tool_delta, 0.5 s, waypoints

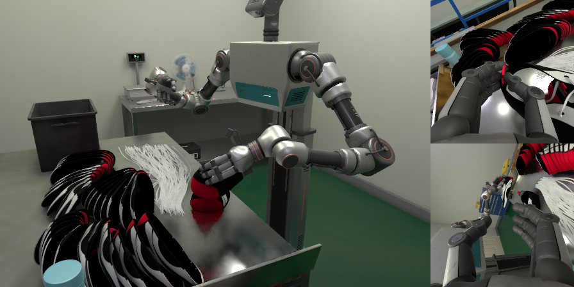R -201 247 1422, 36 26 -89, -47 88 7, 38, tips 0 -29 145, 23 27 147, 0 27 147, -23 27 147. L -28 397 891, -90 43 -7, 7 30 95, 0, tips 0 9 144, 23 -2 144, 0 -9 146, -23 -7 147. Base. Camera 611, 0 32 95, 100 1 0

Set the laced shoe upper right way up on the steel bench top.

R487434497475489473501t500500500i500499500m500500500r500500500 L403440489522476529499t500481491i500508496m500521488r500513493
